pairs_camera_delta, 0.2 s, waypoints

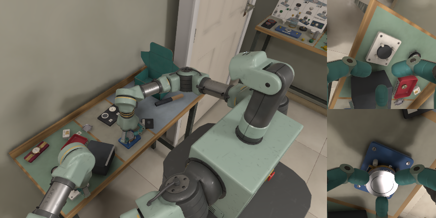R -155 122 1099, -5 68 73, 69 55 -47, 37, tips 0 -26 133, 23 14 132, -22 13 132. L -305 257 839, -31 51 80, -92 6 -39, 31, tips 0 23 133, 20 -12 132, -20 -11 132. Base. Camera 918, 5 -69 -72

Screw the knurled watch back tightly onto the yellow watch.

R: position x=+1 y=+0 z=+2 rotation rx=-1.6 ry=+22.1 rz=+23.1 grip=-15 thumb thumb_x=+0 thumb_y=+11 thumb_z=-7 index index_x=-14 index_y=-8 index_z=-8 middle middle_x=+12 middle_y=-8 middle_z=-7 | L: position x=+0 y=+0 z=+0 grip=+1 thumb thumb_x=+0 thumb_y=+1 thumb_z=-1 index index_x=+0 index_y=+0 index_z=+0 middle middle_x=+0 middle_y=+0 middle_z=+0 | base forward=+0 left=+0 turn_left=+0.0
